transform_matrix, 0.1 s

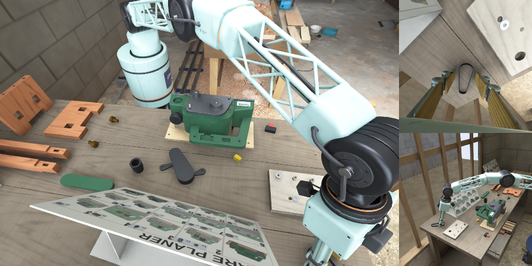R 803 -918 31, 20 -23 -95, 75 66 0, 63. Camera 535 -1018 582, -13 62 -77, 99 16 -4
matrix: -0.628 0.752 0.202 0.803 0.715 0.660 -0.231 -0.918 -0.307 0.000 -0.952 0.031; gripper: 0.063

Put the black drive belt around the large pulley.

matrix: -0.628 0.752 0.202 0.803 0.715 0.660 -0.231 -0.918 -0.307 -0.001 -0.952 0.031; gripper: 0.023
